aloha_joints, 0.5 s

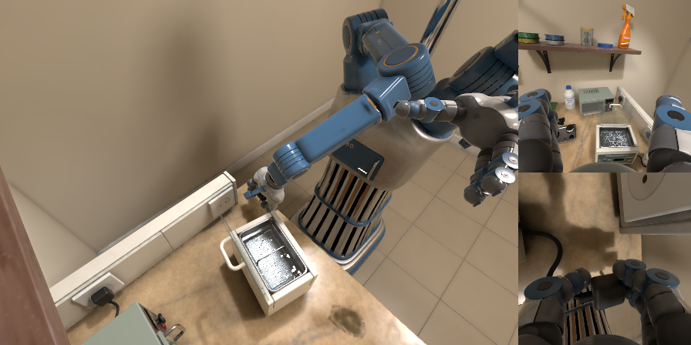R joints -52 93 -69 83 48 47 92, 548 -88 73, 11 -35 -93, -21 -92 32, 30, tips 0 -27 115, 16 18 114, -18 33 118. L joints 10 -4 -2 135 -44 -39 111, 501 215 483, 95 -30 -7, -29 -95 14, 115, tips 0 72 116, 15 -71 117, -15 -71 117. Torso joints 295. Camera 850 229 729, -43 -46 -78, -74 68 0
[0.175, -0.064, -0.027, 2.355, -0.775, -0.686, 1.939, 1.00, 0.000, 0.072, 0.116, 0.015, -0.071, 0.117, -0.015, -0.071, 0.117, -0.904, 1.623, -1.201, 1.442, 0.842, 0.828, 1.600, 0.26, 0.000, -0.027, 0.115, 0.016, 0.018, 0.114, -0.018, 0.033, 0.118, 0.295]

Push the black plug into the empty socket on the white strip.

[0.175, -0.062, -0.027, 2.356, -0.774, -0.689, 1.936, 1.00, 0.000, 0.072, 0.116, 0.015, -0.071, 0.117, -0.015, -0.071, 0.117, -0.835, 1.695, -1.287, 1.288, 0.884, 1.046, 1.974, 0.13, 0.000, -0.017, 0.110, 0.015, 0.018, 0.114, -0.015, 0.017, 0.113, 0.296]
